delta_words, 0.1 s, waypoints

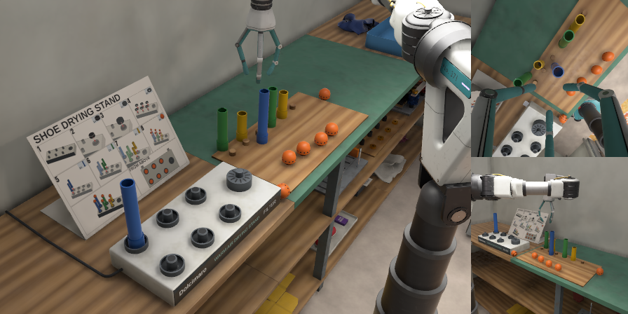R 74 647 1322, -1 100 -1, 86 0 -51, 62, tips 0 -38 200, 32 19 200, -32 19 199. Base. Camera 1742, 1 58 81, 100 -1 0

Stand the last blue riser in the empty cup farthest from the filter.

R right 23 down 30 away 38 tipright 1 open 1t500500500i500500500m500500500 B500500500
